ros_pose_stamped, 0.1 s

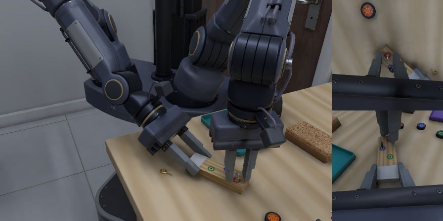R 406 297 18, 13 86 -50, 99 -14 1, 39. L 426 380 39, -1 0 -100, 50 -87 0, 22. Camera 867 448 432, -77 -37 -52, -44 90 0
right_pose: {position: {x: 0.4062, y: 0.2973, z: 0.0183}, orientation: {x: -0.654, y: -0.568, z: -0.379, w: 0.325}}
right_gripper: {position: 0.0393}
left_pose: {position: {x: 0.4264, y: 0.3801, z: 0.0388}, orientation: {x: 0.966, y: 0.257, z: -0.003, w: 0.001}}
left_gripper: {position: 0.0216}

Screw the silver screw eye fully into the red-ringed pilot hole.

right_pose: {position: {x: 0.4066, y: 0.2973, z: 0.0183}, orientation: {x: -0.654, y: -0.566, z: -0.380, w: 0.328}}
right_gripper: {position: 0.0643}
left_pose: {position: {x: 0.4263, y: 0.3809, z: 0.0544}, orientation: {x: 0.966, y: 0.257, z: -0.003, w: 0.000}}
